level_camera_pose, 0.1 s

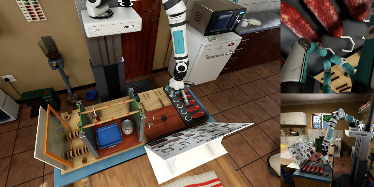R 269 731 619, 2 100 -6, -95 0 -33, 14, tips 0 -15 133, 112 -36 130, 9 12 133, -9 12 133, -112 -37 129. Base. Camera 757, 3 76 65, 100 -4 0
R567683405502600494405500467014t500500500i500500500m500500500r500500500l500500500 B500500500

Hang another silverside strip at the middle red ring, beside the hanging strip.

R564682404502600494405500467015r500501500
